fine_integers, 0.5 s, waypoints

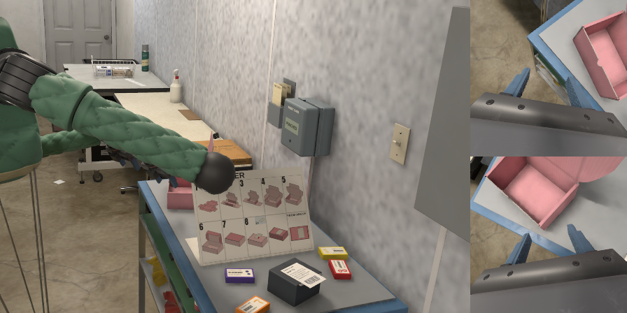R 659 -93 143, 57 12 -82, 23 -97 2, 70. L 651 146 142, 56 15 -82, 23 -97 -1, 70. Base. Camera -477 -1546 893, 68 66 -33, 71 -70 6
65948,-9325,14254,-29236,-3558,-9369,7037,65141,14632,14176,-28977,-3373,-9119,6990,0,0,0

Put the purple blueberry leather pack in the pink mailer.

65979,-9502,14215,-29215,-3552,-9370,7037,65170,14443,14167,-28952,-3369,-9124,6990,-6876,-12906,2103
